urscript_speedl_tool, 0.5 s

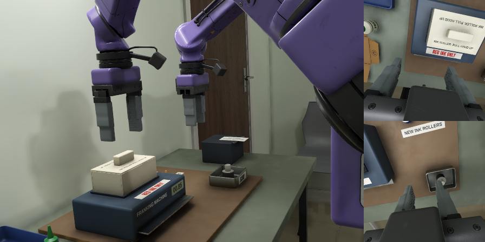R 26 160 943, 0 100 0, 50 0 87, 39. L -127 128 693, 0 100 1, 47 -1 88, 80. Base. Camera 1154, -1 17 99, 100 7 0

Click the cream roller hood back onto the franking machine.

speedl(in_tool([0.000, 0.000, 0.000, 0.00, 0.00, 0.00]), a=5) # right
rq_move(148) # right
speedl(in_tool([-0.008, -0.008, -0.004, 0.00, 0.00, 0.00]), a=5) # left
rq_move(38) # left
set_base([0.000, 0.000, 0.000])
